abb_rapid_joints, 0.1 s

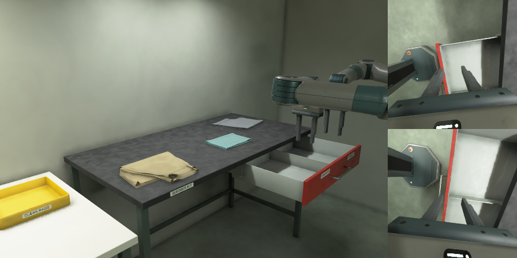R joints 99 31 -97 124 -86 84 2, 475 -94 982, 0 0 -100, 100 0 0, 58. L joints 97 36 -95 120 94 -86 -6, 511 133 987, 1 0 -100, 100 0 1, 57. Torso joints 708. Base. Camera -118 1470 1432, 69 -67 -27, -70 -72 -2
T_ROB_R: MoveAbsJ [98.7,30.7,-97.2,123.9,-85.5,83.5,2.3], vmax, fine, tool0;
T_ROB_R: g_MoveTo 58.1;
T_ROB_L: MoveAbsJ [97.2,35.7,-95.0,119.7,94.1,-86.4,-6.2], vmax, fine, tool0;
T_ROB_L: g_MoveTo 57.0;
Set_torso [707.7];
Set_base [0.0,0.0,0.0];

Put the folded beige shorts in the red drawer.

T_ROB_R: MoveAbsJ [99.1,30.5,-96.9,122.6,-85.0,83.9,1.1], vmax, fine, tool0;
T_ROB_L: MoveAbsJ [97.1,35.6,-94.9,119.5,94.2,-86.4,-6.2], vmax, fine, tool0;
